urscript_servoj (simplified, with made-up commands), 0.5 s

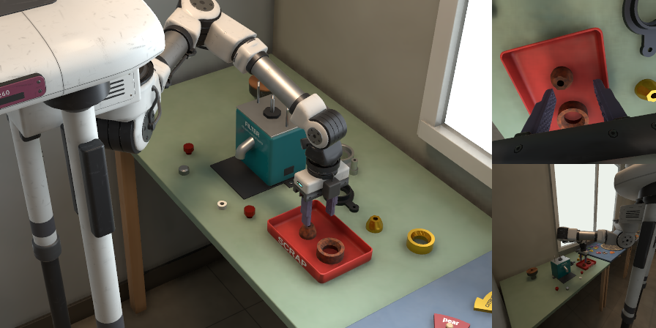R joints -43 96 111 120 95 69 13, 634 -101 58, 0 0 -100, 100 -1 0, 54. Torso joints 666. Base. Camera -245 -1120 1212, 44 66 -61, 83 -55 2
servoj([-0.7434, 1.6755, 1.9299, 2.0975, 1.6620, 1.2072, 0.2252])
rq_move(131)
set_torso([0.666])
set_base([0.000, 0.000, 0.0000])

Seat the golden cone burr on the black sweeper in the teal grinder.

servoj([-0.5281, 1.6262, 1.8818, 1.6736, 1.5456, 1.2544, 0.4440])
set_base([0.000, 0.000, -0.0001])
